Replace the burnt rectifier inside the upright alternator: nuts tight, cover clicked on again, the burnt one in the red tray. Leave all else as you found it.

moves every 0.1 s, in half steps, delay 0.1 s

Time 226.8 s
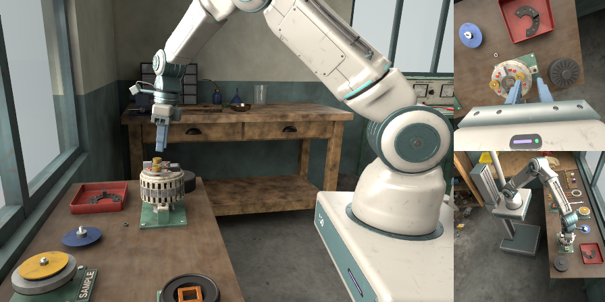C516 R457562470484599501503500600033e516464409

R537516596501502552500
R533534591502502554500
R531548583504502553500
R525564567503502551500
R516574549503502548500
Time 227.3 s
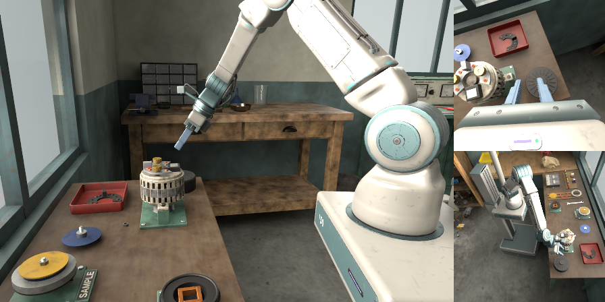C516 R467570495439579502504500600033e537465441

R506568527503502541500
R499554513502502532500
R497530502
R500512500500500507500
R500498500501500502500
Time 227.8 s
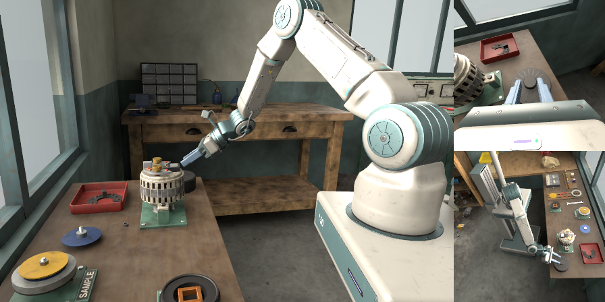C516 R468583500420560504506500600033e543476455

hold
R494502499500500500525
R480512499
R464522500
R467530500
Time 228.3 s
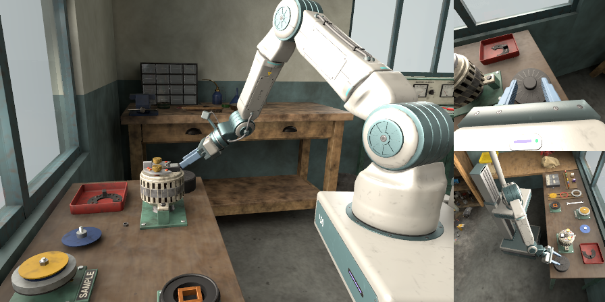C516 R466584500420560505506500600058e543477455

R479534502
R494530502
R498526501
R500514500
hold
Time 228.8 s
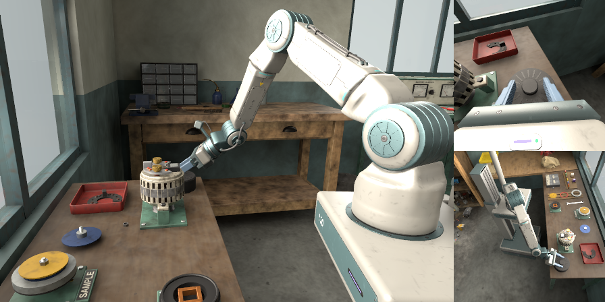C516 R462592500420560504506500600058e539484458

hold
R500500500500500500460
R500500500500500500460
R500500500500500500460
R500500500500500500465
R500494500
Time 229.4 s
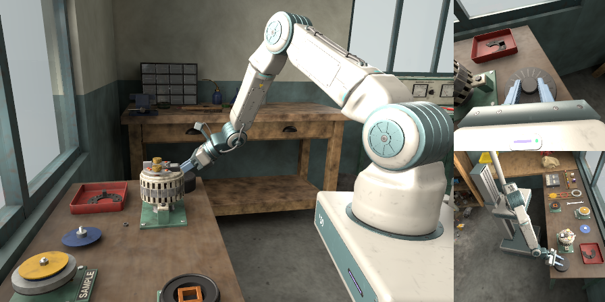C516 R462592500420560504506500600034e539484459

R501466497
R499432496
R501400490
R499382484
R497372471499498498500
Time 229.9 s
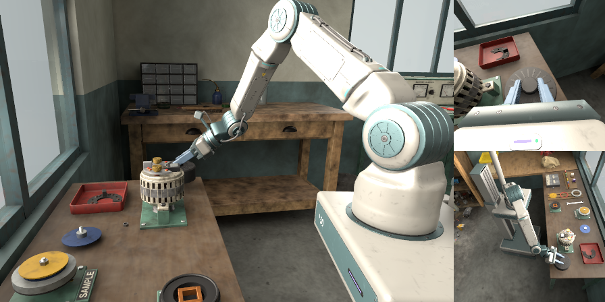C516 R462580500420560505506500600034e541475454

R496374455
R494386437
R492400419
R489424397500498500500
R488450383
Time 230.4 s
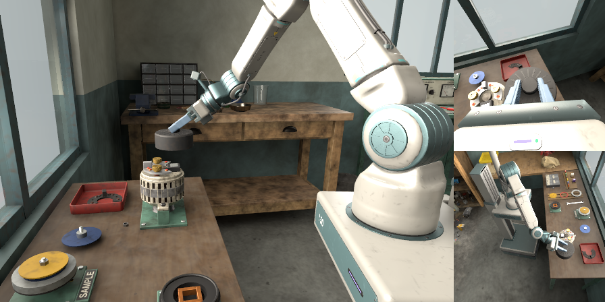C516 R460550487420560504505500600034e548454434

R486486377
R488516383
R491540410
R496546443
R498534475
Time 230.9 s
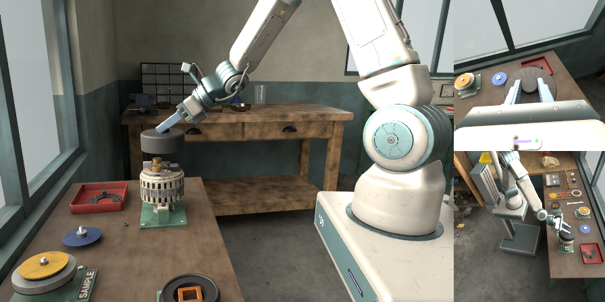C516 R457548458420560504505500600034e550446419

hold
hold
R500498500
R500500500
R502504499
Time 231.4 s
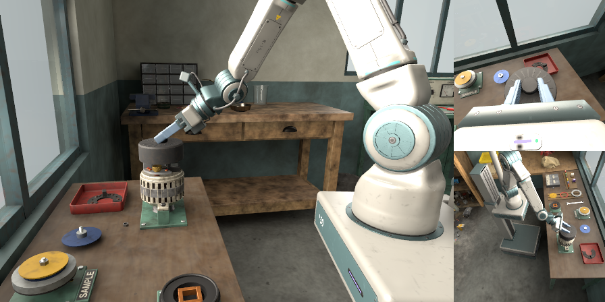C516 R457552455420560503505500600034e548447420

R504510499501500502500
R503518501
R503526501
R500532500
R500530500
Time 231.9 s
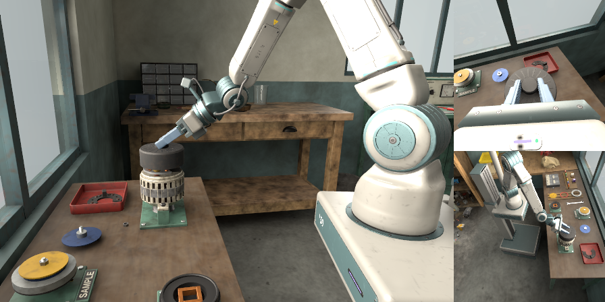C516 R458557455420560504504500600034e545449422

R500528500
R500522500
R500520500
R500520500
R501520502
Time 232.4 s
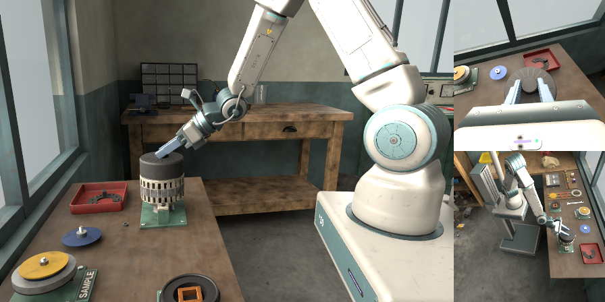C516 R458563455420559503504500600034e542452425

R501524502
R501524502
R501524502
hold
hold
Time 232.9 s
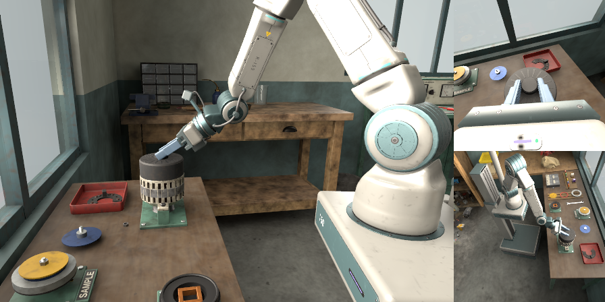C516 R457563455419558503504500600034e541453425

R503518501
R503510501
R503504501
R503500501
R503498501
hold
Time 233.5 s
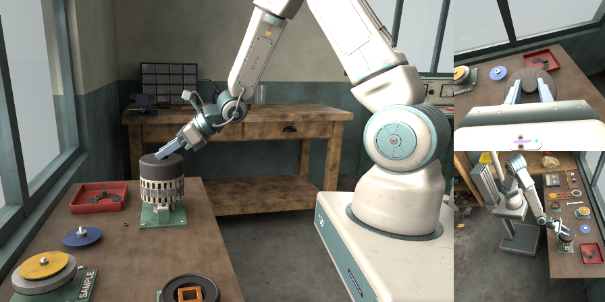C516 R457563455419559503504500600034e541453425

hold
R503498501501500497526
hold
hold
hold
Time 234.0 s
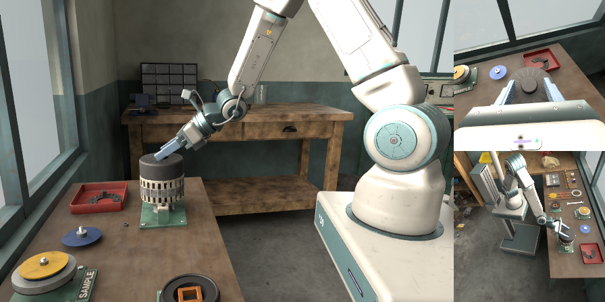C516 R458563455420560503504500600060e541452425

R500488500
R500466500
R514442500
R535424498
R555416497
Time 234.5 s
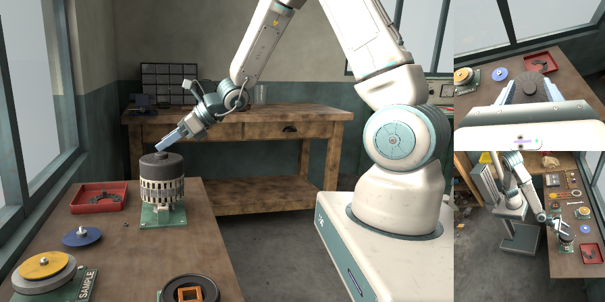C516 R460554455420560504504500600060e546449422

R569414495
R567428496
R557452499
R536478500
R514492500
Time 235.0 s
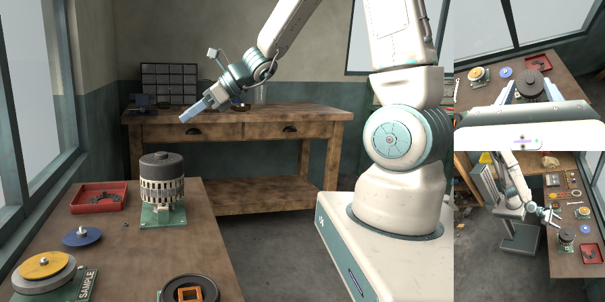C516 R475537454420560504504500600060e563439407

hold
R500500500
hold
hold
hold
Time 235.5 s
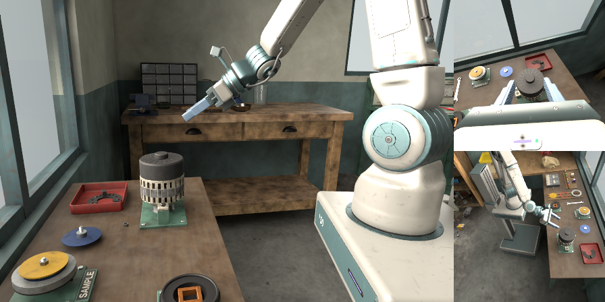C516 R476536454420560504504500600060e564438406

hold
hold
hold
hold
hold
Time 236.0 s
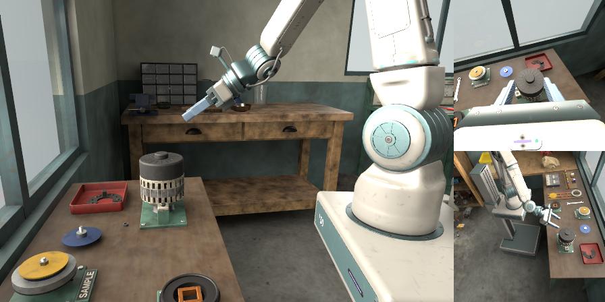C516 R476536454420560504504500600060e564438406

done
